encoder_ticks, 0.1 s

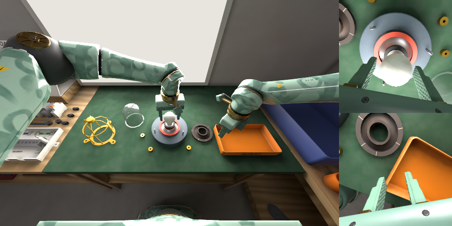R joints 120 49 -128 120 -111 76 5, 425 -239 101, 1 -1 -100, 65 -76 2, 35. L joints 111 5 -116 84 -97 81 -126, 495 -2 115, 0 1 -100, -9 100 1, 68. Torso joints 293. Base. Head 0 49. Camera 163 0 525, 66 0 -75, 0 -100 0
3412,2607,592,3415,780,2917,2104,35,3315,2110,733,2999,944,2966,617,68,293,0,0,2048,2047,2603

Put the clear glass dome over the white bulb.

3412,2606,592,3415,780,2917,2104,35,3350,2126,745,3010,962,2994,592,68,293,0,0,2048,2047,2603
